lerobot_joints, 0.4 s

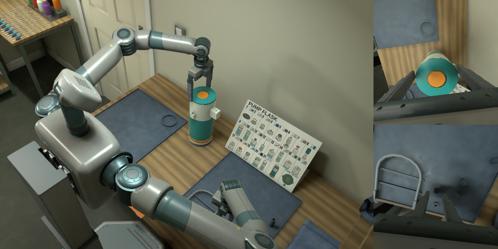R joints 86 80 -118 129 67 -66 47, 379 -428 68, 1 0 -100, 13 -99 0, 38. L joints 105 11 -102 69 107 -87 148, 705 30 332, 0 0 -100, 100 3 0, 128. Torso joints 784. Base. Camera -221 -744 1393, 50 46 -73, 69 -72 1
{"right_j1.pos": 86.0, "right_j2.pos": 79.7, "right_j3.pos": -118.3, "right_j4.pos": 129.3, "right_j5.pos": 67.2, "right_j6.pos": -65.8, "right_j7.pos": 47.0, "right_grip.pos": 30, "left_j1.pos": 105.1, "left_j2.pos": 11.2, "left_j3.pos": -102.4, "left_j4.pos": 69.1, "left_j5.pos": 106.8, "left_j6.pos": -86.6, "left_j7.pos": 147.8, "left_grip.pos": 100, "t1.pos": 784.1, "forward.pos": 0.0, "left.pos": 0.0, "turn_left.pos": 0.0}

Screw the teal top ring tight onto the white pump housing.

{"right_j1.pos": 86.1, "right_j2.pos": 79.7, "right_j3.pos": -118.3, "right_j4.pos": 129.4, "right_j5.pos": 67.2, "right_j6.pos": -65.9, "right_j7.pos": 47.0, "right_grip.pos": 30, "left_j1.pos": 105.8, "left_j2.pos": 11.1, "left_j3.pos": -102.0, "left_j4.pos": 68.7, "left_j5.pos": 107.2, "left_j6.pos": -87.5, "left_j7.pos": 147.6, "left_grip.pos": 100, "t1.pos": 784.0, "forward.pos": -0.1, "left.pos": 0.0, "turn_left.pos": 0.0}
